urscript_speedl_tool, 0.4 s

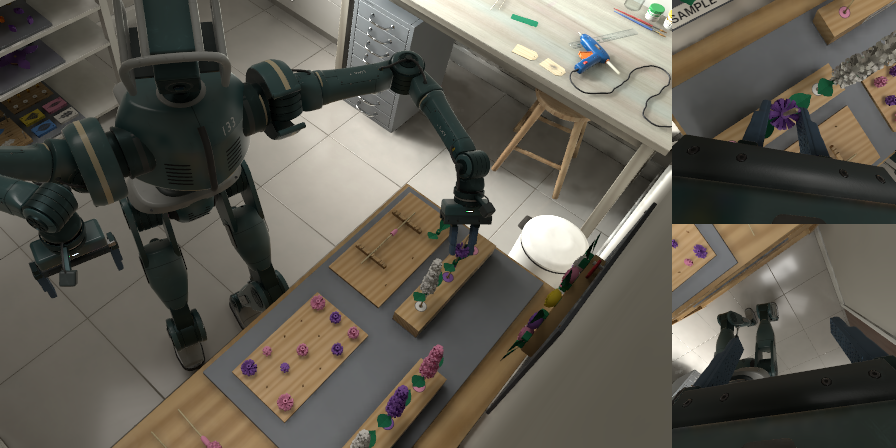R -374 984 553, 0 100 0, -86 0 -52, 110. L 395 1183 778, 3 84 -54, -100 0 -5, 33. Base. Camera 1369, 7 82 58, 100 -8 0

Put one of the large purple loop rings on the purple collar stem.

speedl(in_tool([0.000, 0.000, 0.000, 0.00, 0.00, 0.00]), a=5) # right
rq_move(0) # right
speedl(in_tool([-0.040, 0.001, 0.061, 0.00, 0.00, 0.00]), a=5) # left
rq_move(185) # left
set_base([0.000, 0.000, 0.000])
